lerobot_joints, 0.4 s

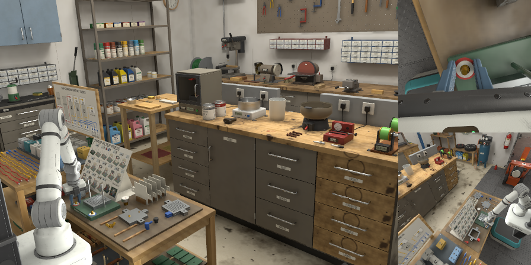R joints -51 32 120 18 19 -45, 351 398 48, 3 20 -98, 99 -17 0, 29. Torso joints 418. Base. Camera -426 -1359 954, 68 68 -29, 70 -72 -5
{"j1.pos": -51.3, "j2.pos": 31.7, "j3.pos": 119.6, "j4.pos": 17.6, "j5.pos": 19.2, "j6.pos": -45.0, "grip.pos": 26, "t1.pos": 417.8, "forward.pos": 0.0, "left.pos": 0.0, "turn_left.pos": 0.0}

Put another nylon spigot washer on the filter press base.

{"j1.pos": -51.3, "j2.pos": 31.5, "j3.pos": 119.7, "j4.pos": 17.5, "j5.pos": 19.3, "j6.pos": -44.9, "grip.pos": 38, "t1.pos": 417.7, "forward.pos": 0.1, "left.pos": 0.0, "turn_left.pos": 0.0}
